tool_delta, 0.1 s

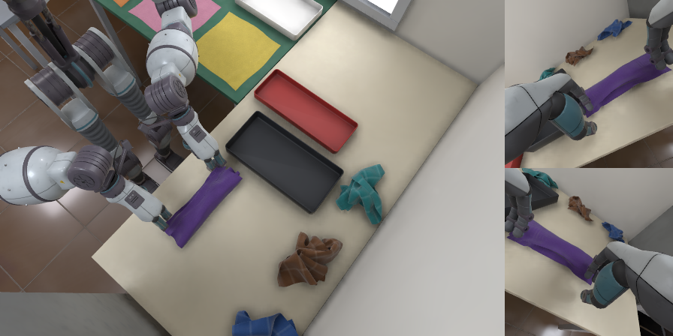R -277 996 227, 0 100 1, 77 1 -63, 29, tips 21 34 153, 30 82 154, 6 83 154. L -142 997 390, 0 100 -1, -78 0 63, 29, tips 21 -34 153, 30 -83 155, 6 -83 155. Base. Camera 1047, 0 94 34, 100 0 0

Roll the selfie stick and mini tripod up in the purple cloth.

R500503486500500500501t500500500i500500500m500499500 L500497485500500500501t500500500i500501500m500501500 B500500500
